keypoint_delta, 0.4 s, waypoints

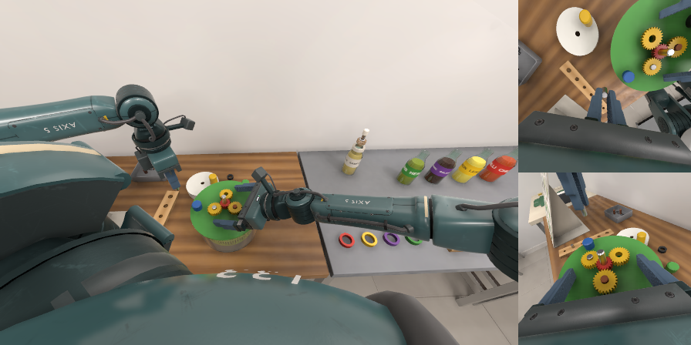R -80 440 307, -82 46 33, 37 -2 93, 110. L -221 378 334, 0 100 1, 59 0 -81, 10. Base. Head 34 46. Camera 1413, 0 72 70, 100 0 0

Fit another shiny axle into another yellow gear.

R500500500499498500500499500 L579490510500500512504500488 B500500500
